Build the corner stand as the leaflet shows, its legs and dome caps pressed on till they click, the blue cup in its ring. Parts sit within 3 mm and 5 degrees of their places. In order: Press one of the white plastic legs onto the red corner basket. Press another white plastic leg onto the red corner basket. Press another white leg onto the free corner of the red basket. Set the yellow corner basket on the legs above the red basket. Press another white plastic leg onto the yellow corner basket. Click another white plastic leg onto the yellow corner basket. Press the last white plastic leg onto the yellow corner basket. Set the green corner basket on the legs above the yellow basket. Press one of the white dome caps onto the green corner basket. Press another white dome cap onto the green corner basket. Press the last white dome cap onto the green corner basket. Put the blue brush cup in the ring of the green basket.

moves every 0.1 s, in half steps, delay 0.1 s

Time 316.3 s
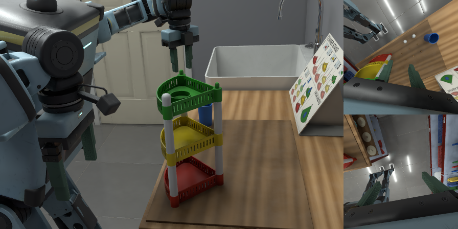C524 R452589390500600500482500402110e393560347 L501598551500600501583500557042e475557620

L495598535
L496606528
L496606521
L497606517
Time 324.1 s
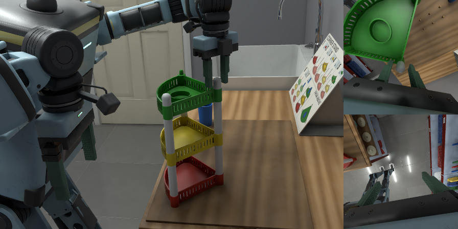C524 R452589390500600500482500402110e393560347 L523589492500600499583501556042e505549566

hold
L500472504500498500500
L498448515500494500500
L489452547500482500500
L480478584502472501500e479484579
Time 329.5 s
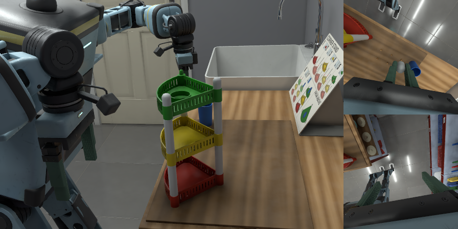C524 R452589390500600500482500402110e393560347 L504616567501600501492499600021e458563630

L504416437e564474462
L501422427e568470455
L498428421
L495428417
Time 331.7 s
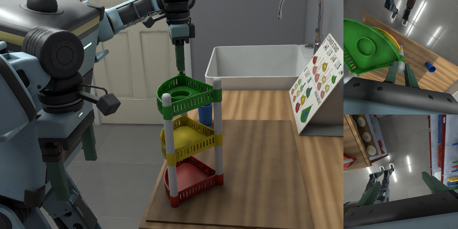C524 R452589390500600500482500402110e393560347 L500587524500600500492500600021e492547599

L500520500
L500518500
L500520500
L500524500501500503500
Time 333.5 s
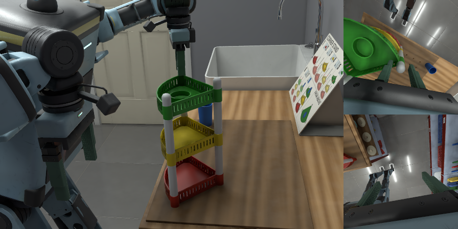C524 R452589390500600500482500402110e393560347 L500587524499600500492500600043e492548599

L514448542
L522470575500500500509
L527504592e448518569
L530534596500500500508e442530570
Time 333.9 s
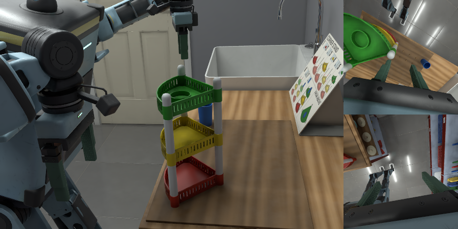C524 R452589390500600500482500402110e393560347 L504580535499600500492500600051e487547605

L529554593501500498500e441536564
L526562587501500498509
L527562585
L528562588501500498508
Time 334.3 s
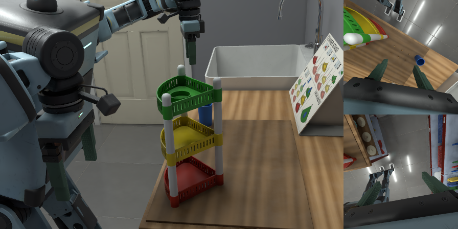C524 R452589390500600500482500402110e393560347 L510591556500600500492500600069e474554620

L526564587
L525566584
L526570580
L525576577
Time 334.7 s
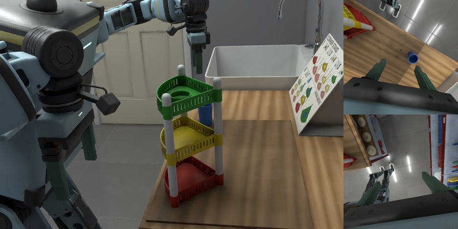C524 R452589390500600500482500402110e393560347 L516608577500600500492500600077e460561629

L521584568
L518590558
L515598547
L511600535
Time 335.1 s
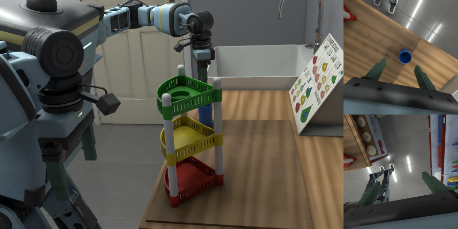C524 R452589390500600500482500402110e393560347 L519625589500600501492499600077e456564631

L506586520
L504564509
L501536503
hold
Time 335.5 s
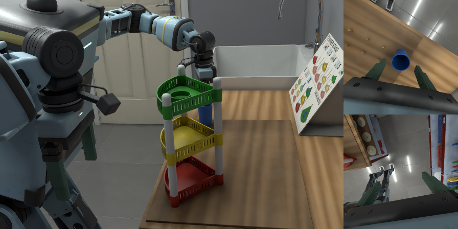C524 R452589390500600500482500402110e393560347 L521641593499600501492499600077e456567631

hold
hold
hold
L498528499498500499500
L497556498499500497500
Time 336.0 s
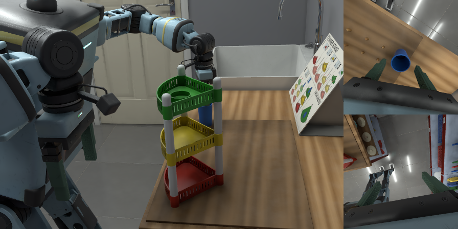C524 R452589390500600500482500402110e393560347 L521642593500600501492499600077e456568631

L497566498e513508494
L499556497
L501532498498500499500
hold
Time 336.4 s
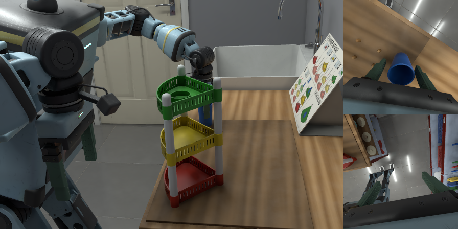C524 R452589390500600500482500402110e393560347 L520656593501600500492500600077e459570629

hold
L500500500500500500474
hold
hold
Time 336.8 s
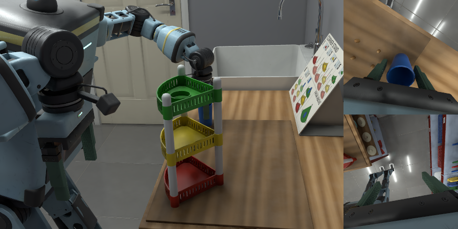C524 R452589390500600500482500402110e393560347 L520656593501600500492500600057e459570629

hold
hold
hold
L500472500
L500440500
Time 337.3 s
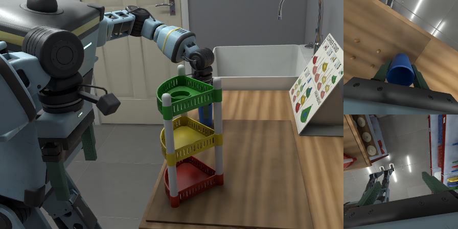C524 R452589390500600500482500402110e393560347 L520655593501600500492500600053e459570629

L500414500
L499400497
L499392494
L499392490
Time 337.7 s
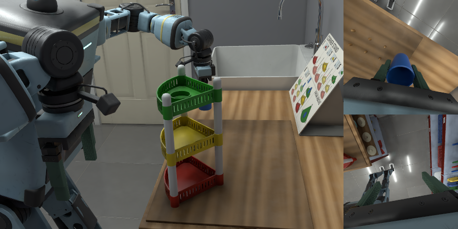C524 R452589390500600500482500402110e393560347 L520633592502600500492500600053e454566632

L497392486
L494394482502500501500
L494396475
L494398468e522478490
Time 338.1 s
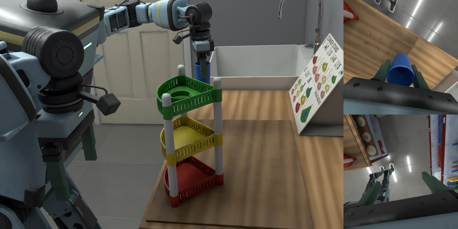C524 R452589390500600500482500402110e393560347 L519612589502600500492500600053e454563632

L492400460e530474486
L489404453e534476483
L485416441e543476477
L483424428e549472471
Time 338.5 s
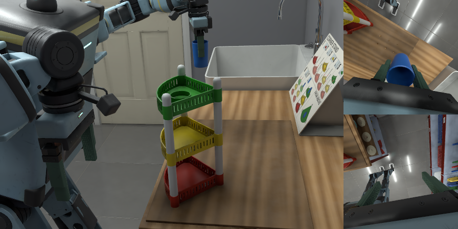C524 R452589390500600500482500402110e393560347 L517591580502600500492500600053e460558629

L482438416e552468466
L478454406
L477466401
L476472398499500502500
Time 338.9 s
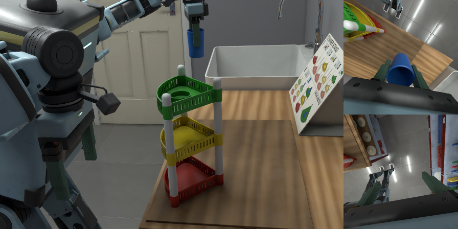C524 R452589390500600500482500402110e393560347 L513578561502600500492500600053e471552622

L476474398
L476476398e547452440
L475474397e541442434
L475474397e540448428
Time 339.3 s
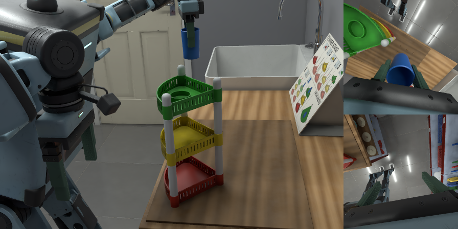C524 R452589390500600500482500402110e393560347 L508572538501600500492500600053e483544609

L476478398e543462420
L479480397
L477494396499500502500
L476506398
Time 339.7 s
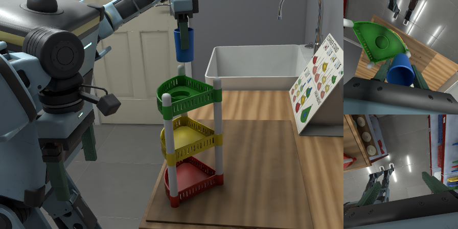C524 R452589390500600500482500402110e393560347 L502568512501600500492500600053e494533586

L479534409
L483558426
L490566456
L496558481
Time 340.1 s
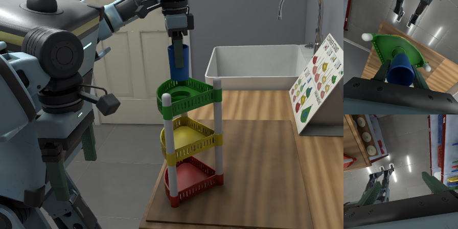C524 R452589390500600500482500402110e393560347 L498578496501600500492500600053e500535572

L498534496
hold
hold
L500500500
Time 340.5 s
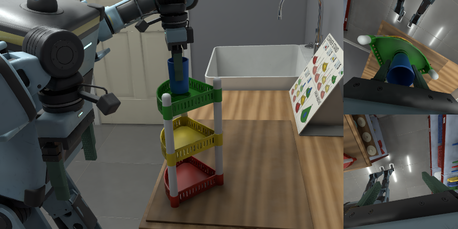C524 R452589390500600500482500402110e393560347 L498582496501600499492501600053e501537572

hold
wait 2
L500504500497500501500
L501510498
L500514500
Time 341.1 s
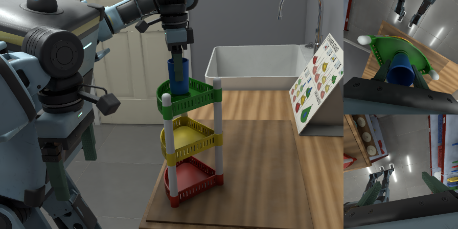C524 R452589390500600500482500402110e393560347 L498583495500600498492502600053e501538573

L500516500e501504503
L500518500e501504503
L500518500e501504503
L500518500
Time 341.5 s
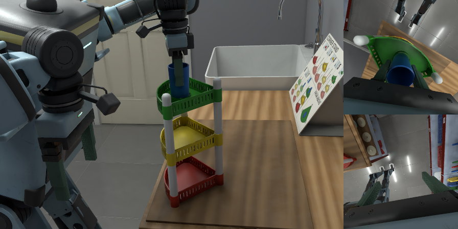C524 R452589390500600500482500402110e393560347 L498587495500600498492502600053e501539573

L500514500
hold
L500506500
hold
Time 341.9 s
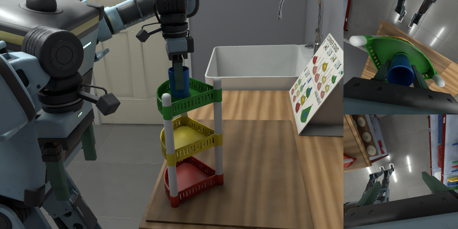C524 R452589390500600500482500402110e393560347 L498589495501600498492502600053e501540573

hold
L502500501
hold
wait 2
L498500499500500500525
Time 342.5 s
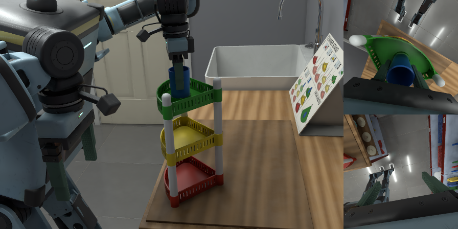C524 R452589390500600500482500402110e393560347 L498589495501600498492502600053e501540573

hold
hold
hold
hold
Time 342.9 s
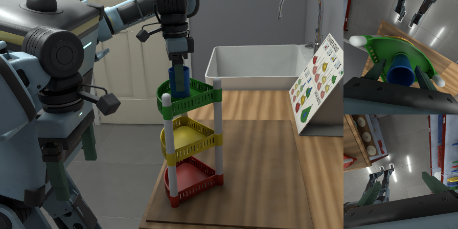C524 R452589390500600500482500402110e393560347 L498589495501600498492502600078e501540573

hold
L500474500
L502446504
L506424518
L509418539
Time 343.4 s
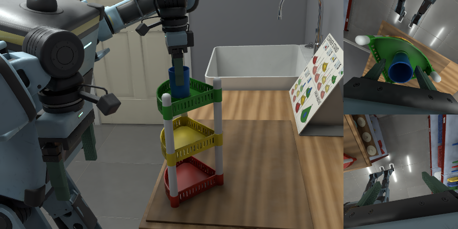C524 R452589390500600500482500402110e393560347 L498581496501600498492502600078e499535574

L513442570
L518478596502500501500
L519504609
L521514610
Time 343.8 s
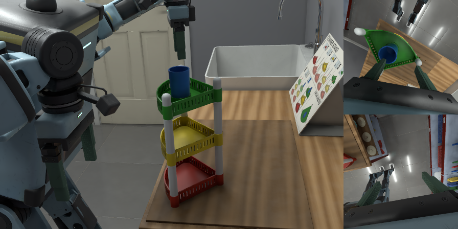C524 R452589390500600500482500402110e393560347 L501571510500600498492502600078e495535585

L520520607e453528591
L518522603
L516520588
L512516564
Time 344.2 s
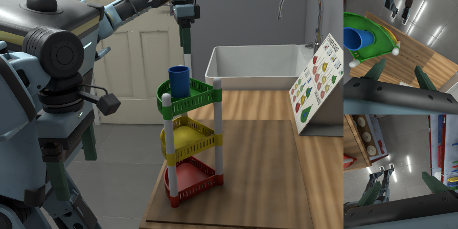C524 R452589390500600500482500402110e393560347 L505575533500600498492502600078e485542606

L508508533503500499500
hold
hold
hold
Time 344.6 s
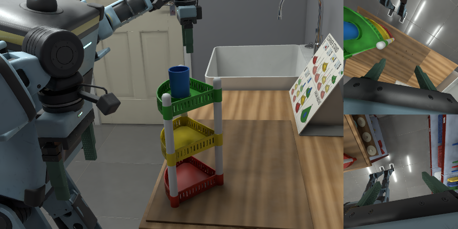C524 R452589390500600500482500402110e393560347 L507577542500600499492501600078e481545612

hold
hold
hold
hold
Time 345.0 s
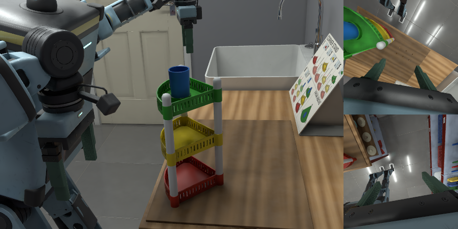C524 R452589390500600500482500402110e393560347 L507577542500600500492500600078e481545611

hold
hold
hold
hold
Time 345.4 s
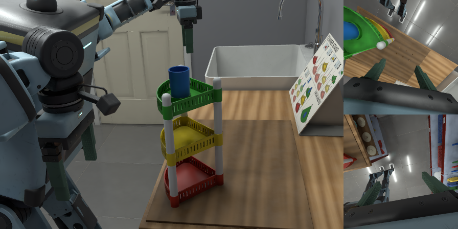C524 R452589390500600500482500402110e393560347 L507577542500600500492500600078e481545611

hold
hold
hold
hold
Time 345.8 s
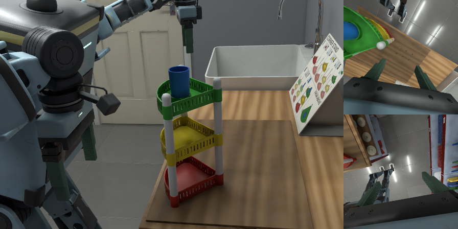C524 R452589390500600500482500402110e393560347 L507577542500600500492500600078e481545611

done
